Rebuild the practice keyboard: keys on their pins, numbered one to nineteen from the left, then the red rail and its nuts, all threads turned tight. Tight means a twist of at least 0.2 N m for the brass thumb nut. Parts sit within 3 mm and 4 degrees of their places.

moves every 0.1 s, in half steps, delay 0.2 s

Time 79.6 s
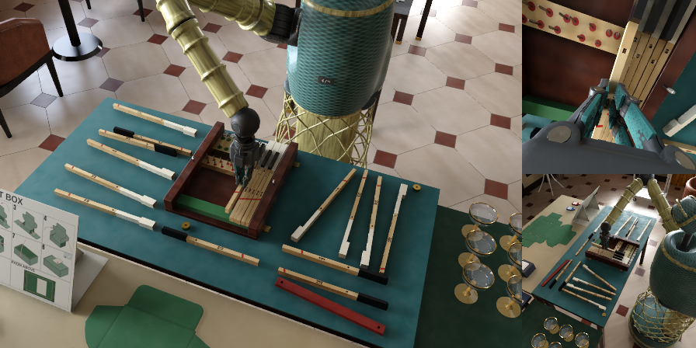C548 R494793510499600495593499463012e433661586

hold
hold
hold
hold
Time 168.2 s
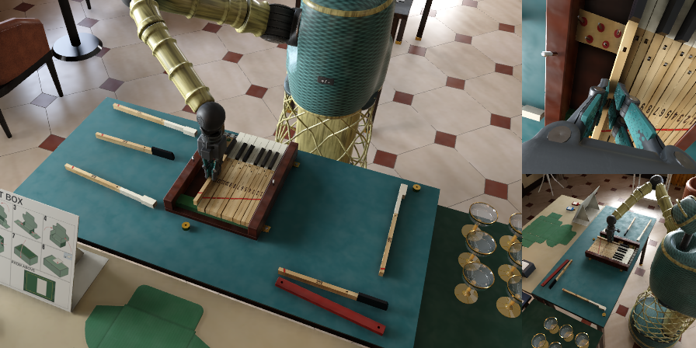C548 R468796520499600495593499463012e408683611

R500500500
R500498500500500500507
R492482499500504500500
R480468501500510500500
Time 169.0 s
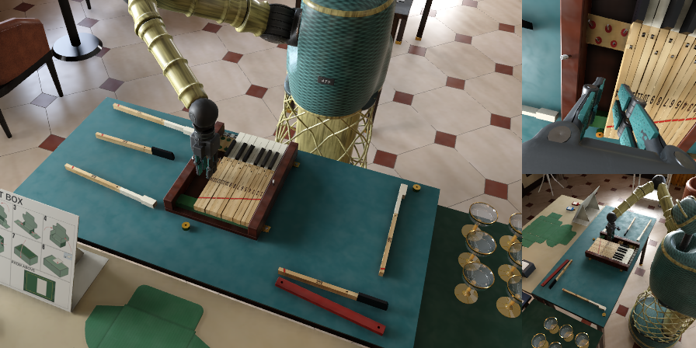C548 R460792520499600495587498451026e406684616

R387498506500558498500
R389498508500556498500e485522547
R387498508502556500500e487522539
R385500508502558500500e490522533
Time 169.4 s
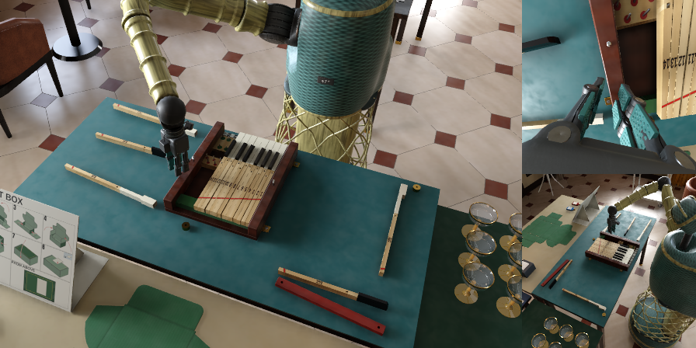C548 R436791522500600496560497420026e401688628

R385500508502558500500e492516530
R389498506502556500500e493516520
R391500507502556500500
R391504507502556502500
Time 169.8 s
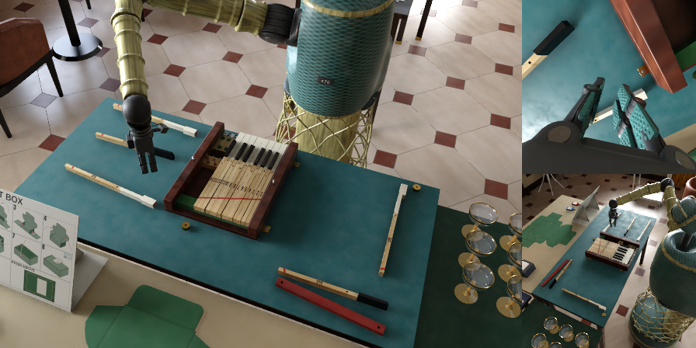C548 R408791523501600498516498401026e398694638

R393506505502554502500e498508500
R403508505502550502500
R409518506500546502500
R421524505500540502500
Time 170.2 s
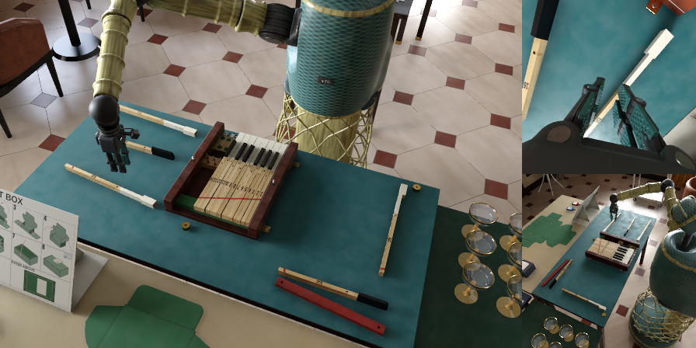C548 R384793525501600500475500403026e397696638

R446532502500528502500e497514484
R472534500500516502500e497514486
R490524501e499508492
Re500500496
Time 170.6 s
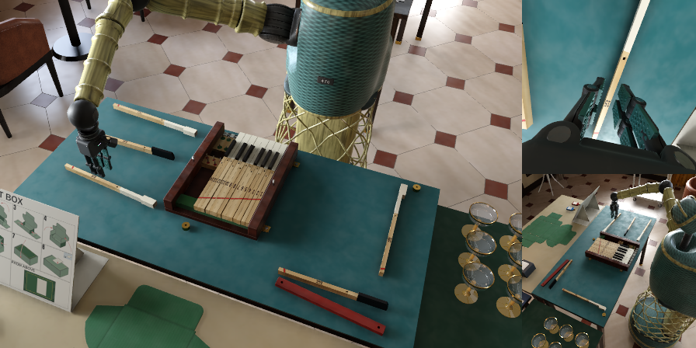C548 R372799525501600500455500411026e397698636

hold
hold
hold
hold
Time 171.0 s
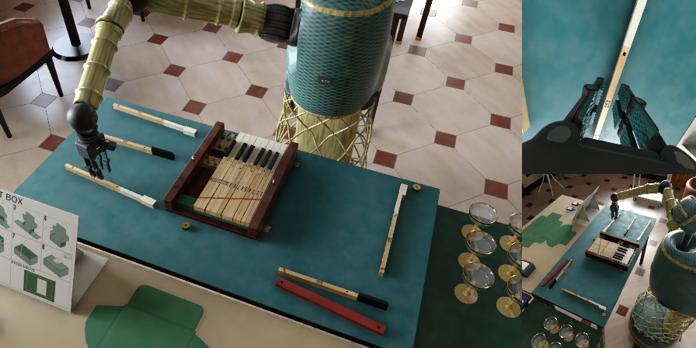C548 R371800525500600500454500411026e397699635

R488518501502500500500
R478534500
R480542499
R490538499e497518490
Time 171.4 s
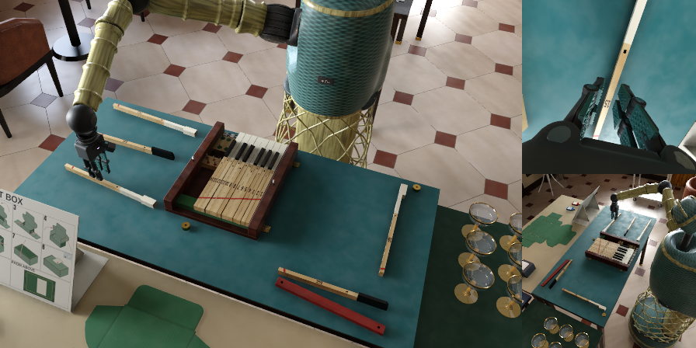C548 R369803526500600501454501411026e397699633

R500520502
R502504502
hold
R502496498500502500474
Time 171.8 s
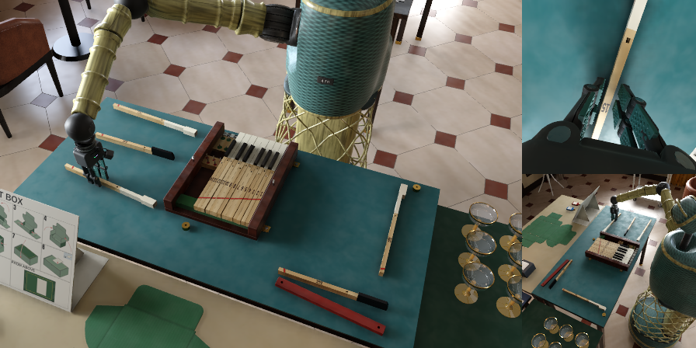C548 R367810526500600501454501411026e397702631

R502498498
hold
hold
hold
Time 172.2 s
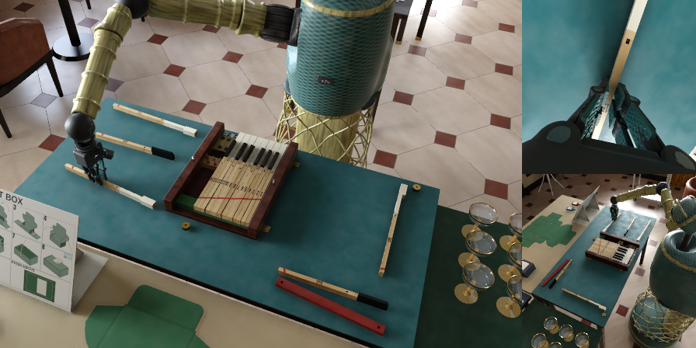C548 R367809525500600501453501412012e397702630

hold
R502474500
R502446500
R506418500500498500500e502480522
R516404501500492500500e504476530
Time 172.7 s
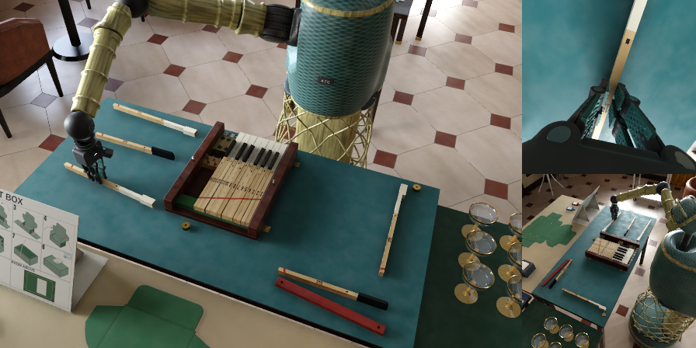C548 R367804525500600500453500412012e397700632

R544406499500480500500e504476532
R574416497500466500500
R600444497500452500500
R613474496500446500500e501492516
